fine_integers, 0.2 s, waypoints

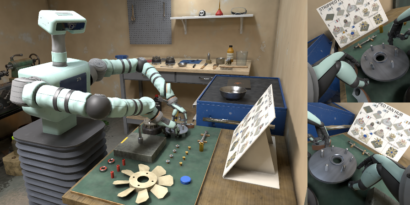R 531 141 36, -1 34 -94, 100 2 0, 28, tips 13 11 104, 13 67 105, 5 37 62. L 529 275 35, 0 -34 -94, -100 -1 0, 28, tips 13 -11 104, 13 -67 105, 5 -37 62. Base. Camera 885 -912 583, -37 87 -32, 93 37 -4
53079,14111,3599,-20112,-20505,-3527,2831,1272,1096,10416,1287,6704,10507,518,3671,6229,52920,27473,3507,20445,-20179,3573,2788,1274,-1136,10422,1287,-6704,10506,523,-3664,6227,0,0,0

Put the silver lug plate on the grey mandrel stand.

53071,14564,2899,-20112,-20508,-3551,2827,1288,1155,10427,1289,6719,10508,518,3671,6239,52898,27057,2786,20456,-20187,3580,2766,1291,-1152,10427,1289,-6721,10507,522,-3664,6237,11,5,-6
